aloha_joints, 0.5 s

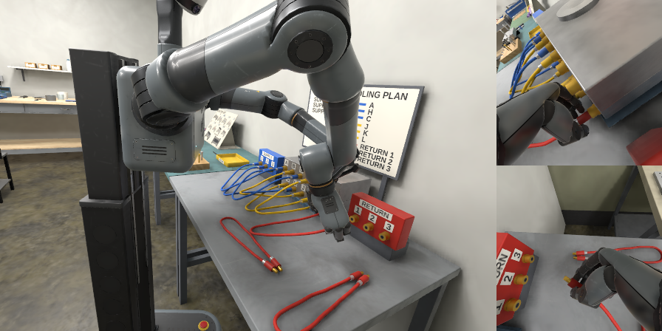R joints 109 59 -125 109 -104 44 -7, 534 -124 931, 36 56 -75, 17 -83 -53, 10, tips 18 34 123, 25 61 125, 6 60 124, -14 43 56. L joints 84 30 -97 66 -93 87 -12, 570 70 876, 21 -18 -96, 36 -90 25, 23, tips 17 -29 123, 26 -69 124, 6 -67 124, -13 -41 62. Torso joints 687. Base. Camera 226 -708 1279, 7 95 -30, 100 -5 8
[1.475, 0.532, -1.692, 1.154, -1.623, 1.519, -0.213, 0.24, 0.017, -0.029, 0.123, 0.026, -0.069, 0.124, 0.006, -0.067, 0.124, -0.013, -0.041, 0.062, 1.895, 1.023, -2.176, 1.911, -1.820, 0.766, -0.125, 0.11, 0.018, 0.034, 0.123, 0.025, 0.061, 0.125, 0.006, 0.060, 0.124, -0.014, 0.043, 0.056, 0.687, 0.000, 0.000, 0.000]

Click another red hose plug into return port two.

[1.529, 0.486, -1.694, 1.208, -1.574, 1.672, -0.103, 0.42, 0.017, -0.018, 0.124, 0.026, -0.075, 0.124, 0.006, -0.075, 0.124, -0.013, -0.040, 0.066, 1.894, 1.021, -2.174, 1.908, -1.818, 0.766, -0.127, 0.00, 0.022, 0.065, 0.109, 0.023, 0.042, 0.117, 0.006, 0.044, 0.116, -0.013, 0.043, 0.056, 0.687, 0.000, 0.000, 0.000]
